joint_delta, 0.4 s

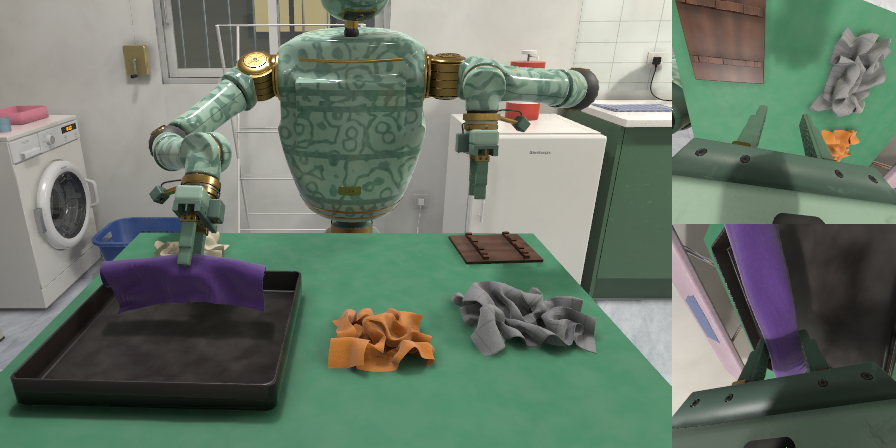R joints 65 37 -55 87 58 -81 -25, 683 -248 107, 66 0 -75, -75 -1 -66, 42. L joints 94 61 -80 122 118 -111 6, 457 267 173, 17 0 -99, 99 0 17, 46. Torso joints 283. Base. Camera 1459 57 479, -93 -7 -36, -7 100 -1

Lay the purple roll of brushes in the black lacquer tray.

R500500500498500501499498 L500499500499500500499500 B512500500
